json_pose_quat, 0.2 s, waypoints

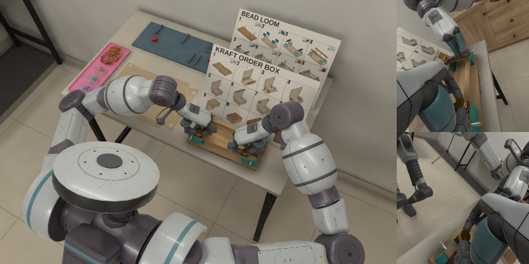R 587 -199 882, 0 0 -100, -37 93 0, 8, tips 24 38 133, 26 78 134, 9 54 90. L 583 -8 880, 0 0 -100, -38 93 0, 7, tips 24 -39 133, 26 -79 134, 9 -54 86. Base. Camera -41 -398 2068, 45 28 -85, 47 -88 -5
{"right": {"position": [0.587, -0.199, 0.882], "rotation": [0.001, 0.189, -0.982, 0.001], "gripper": 0.008, "thumb": [0.024, 0.038, 0.133], "index": [0.026, 0.078, 0.134], "middle": [0.009, 0.054, 0.090]}, "left": {"position": [0.583, -0.008, 0.880], "rotation": [0.002, -0.191, 0.982, 0.002], "gripper": 0.007, "thumb": [0.024, -0.039, 0.133], "index": [0.026, -0.079, 0.134], "middle": [0.009, -0.054, 0.086]}, "base": [0.000, 0.000, 0.000]}

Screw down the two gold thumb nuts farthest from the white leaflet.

{"right": {"position": [0.586, -0.201, 0.882], "rotation": [-0.001, -0.037, -0.999, 0.002], "gripper": 0.000, "thumb": [0.025, 0.045, 0.130], "index": [0.027, 0.073, 0.132], "middle": [0.009, 0.054, 0.086]}, "left": {"position": [0.584, -0.010, 0.881], "rotation": [0.000, 0.036, 0.999, 0.002], "gripper": 0.000, "thumb": [0.026, -0.046, 0.130], "index": [0.027, -0.072, 0.132], "middle": [0.009, -0.054, 0.082]}}
